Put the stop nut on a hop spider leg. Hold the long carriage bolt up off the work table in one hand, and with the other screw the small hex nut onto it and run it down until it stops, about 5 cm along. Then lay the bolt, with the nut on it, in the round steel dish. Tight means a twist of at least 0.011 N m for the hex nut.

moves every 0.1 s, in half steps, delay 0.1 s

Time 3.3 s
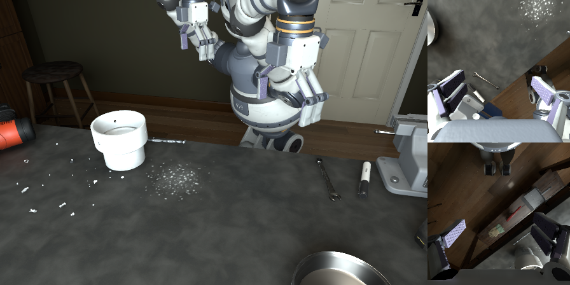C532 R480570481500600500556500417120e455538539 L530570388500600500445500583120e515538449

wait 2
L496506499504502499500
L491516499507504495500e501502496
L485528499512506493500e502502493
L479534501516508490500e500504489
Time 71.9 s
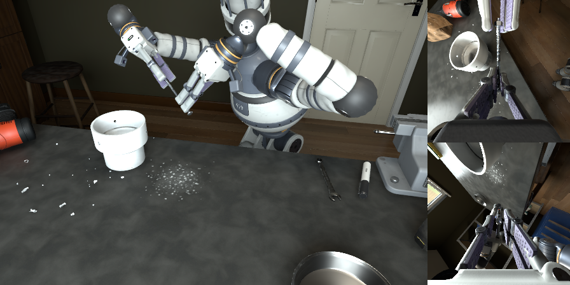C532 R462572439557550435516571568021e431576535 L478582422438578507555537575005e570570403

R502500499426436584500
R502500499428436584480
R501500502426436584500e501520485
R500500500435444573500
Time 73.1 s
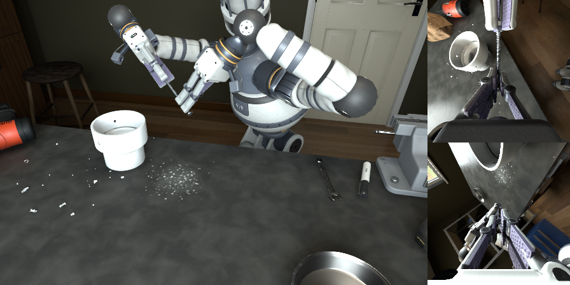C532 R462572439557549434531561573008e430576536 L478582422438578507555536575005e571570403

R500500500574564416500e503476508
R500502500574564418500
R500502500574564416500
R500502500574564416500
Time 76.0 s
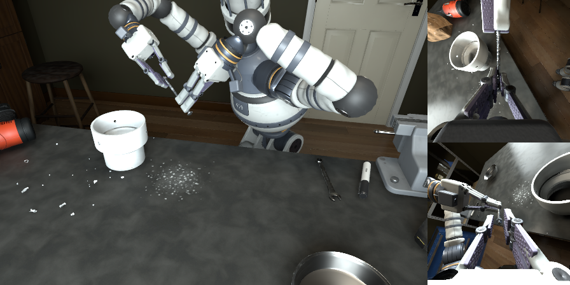C532 R462572439557550435423561480020e445545543 L478582422438578507555537575005e571570403

R500500500430438581500e472530504
R500500500428438582500
R500500500426436584500
R500502500428436584500
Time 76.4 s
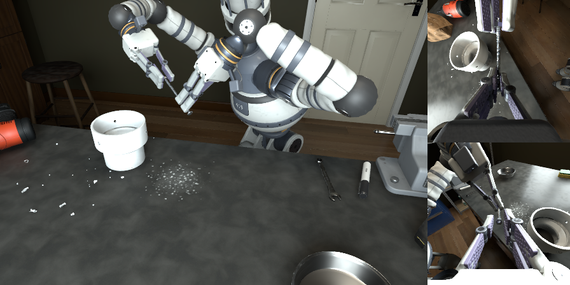C532 R462572439557550434428491431020e440551543 L478582422438578507555537575005e571570403

R500500500426436584500
R498500501426436584500e478536497
R500502500428438584500
R498502501428436584500
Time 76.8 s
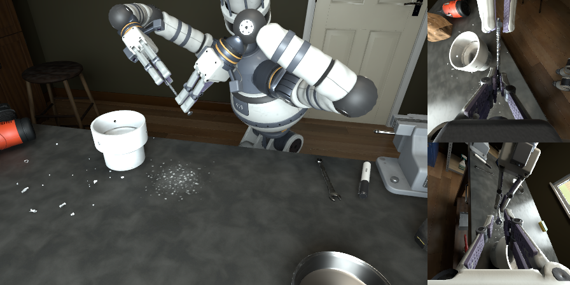C532 R462572439556550434486427433020e436558543 L478582422438578507555536575005e571570403

R500500500428436584500
R499500498428436584500
R499500498428438582500e486534490
R500500500428436584500
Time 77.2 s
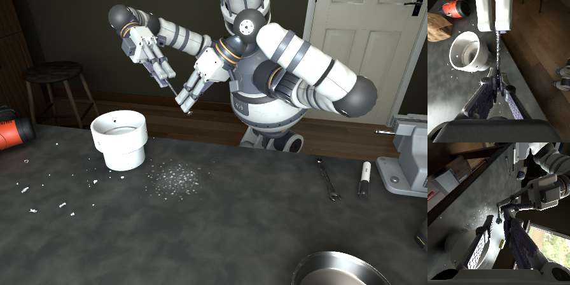C532 R462572439557550434554417484020e433563541 L478582422438578507555537575005e571570403

R500500500428436584500
R499500498428436584500e493532486
R499500498426436584500
R500500500426436584500
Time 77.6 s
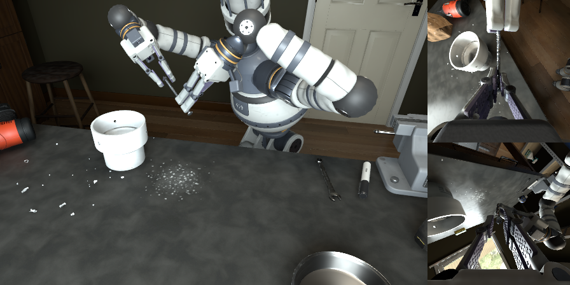C532 R462572439557550434582460541020e432568539 L478582422438578507555536575005e571570403

R502498499428438584500
R502498499428436584500e496526484
R502498499428436584500
R500500500428436584500
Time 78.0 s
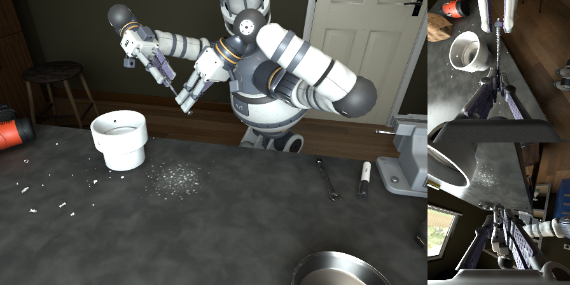C532 R462572439557550435549543576020e431575536 L478582422438578507555536575005e570570403

R500500500426436584500
R502500499428438582500e500524487
R502500499428436584500
R500500500428436584480
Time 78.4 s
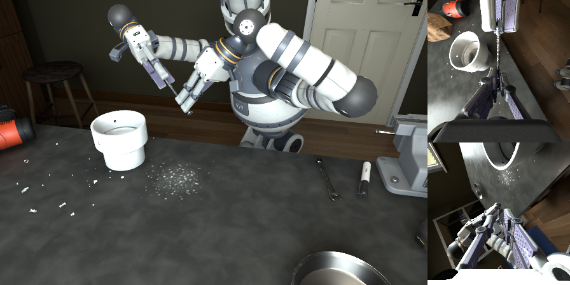C532 R462571439557550435479586547020e431578534 L478582422438578507555537575005e571569403

R500504500428438584500e500522487
R503500501435444573500
R502500499483486519500
R500496500534530460500e501490502
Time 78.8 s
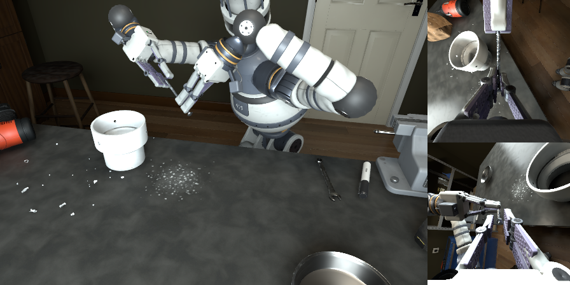C532 R463572439557550435436577503010e431581532 L478582422438578507555537575005e570570403

R498500501564558425500
R497500499574564416500
R498502501574564416500e499482509
R498500501574564416500
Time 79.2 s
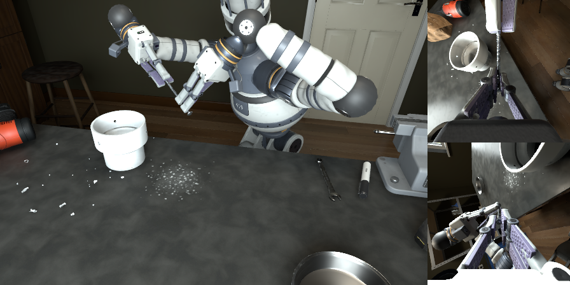C532 R462572439557550435486584552009e431579534 L478582422438578507555536575005e571570403

R498500501572564416500
R498498501572564416500
R500500500572564416500e500478513
R500500500574564416500
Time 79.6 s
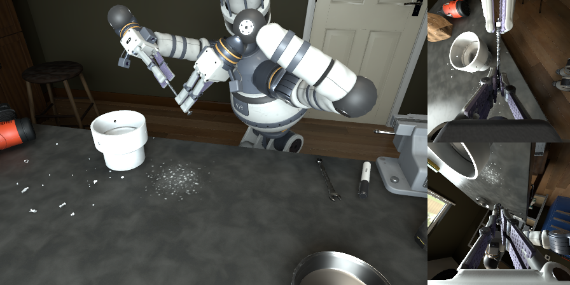C532 R462572438557549434561529574009e431574537 L478582422438578507555537575005e571570403

R498500501574564416500
R498500501574564416500
R501500502572564416500e504474511
R501500502572562416500
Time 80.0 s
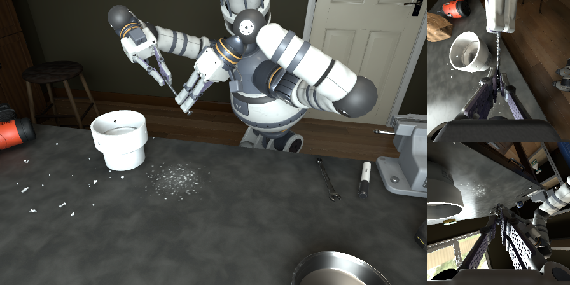C532 R462572438557549434581454536009e432568540 L478582422438578507555536575005e571570403

R501500502574562416500
R500500500574562416500
R501500502574564418500e510474509
R501500502572564418500
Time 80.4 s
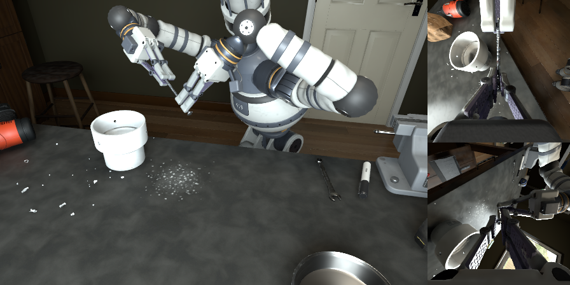C532 R462572439557550434541414470009e433563541 L478582422438578508555536575005e571570403

R501500502572564416500
R500498500574564416500
R500498500572562418500
R500498500572564418500
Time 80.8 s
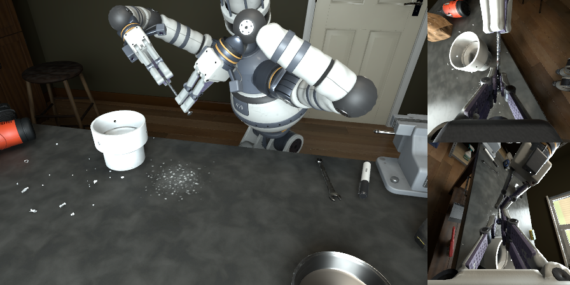C532 R462572439557550435471438427009e436556542 L478582422438578507555536575005e571570403

R500500500572564418500
R500500500572564416500e518474502
R500498500572564416500
R500498500572562418511
